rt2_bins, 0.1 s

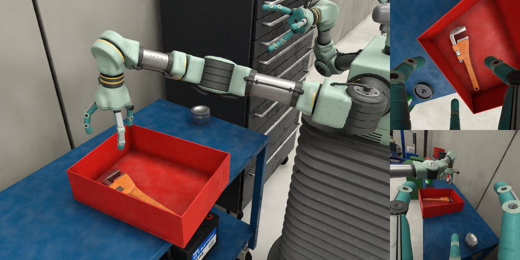R 404 -72 420, 38 92 -7, 88 -38 -27, 142, tips 0 -82 147, 71 41 147, -71 41 147. L 598 526 247, 10 7 -99, 8 -99 -6, 115, tips 0 65 147, 56 -33 146, -56 -33 146. Camera -64 1029 767, 50 -67 -54, -81 -59 -2

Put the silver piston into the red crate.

0 128 128 128 128 128 128 0 128 128 128 128 128 128 128 128 128 136 124 135 134 121 116 49 128 128 128 128 128 128 128 128 128
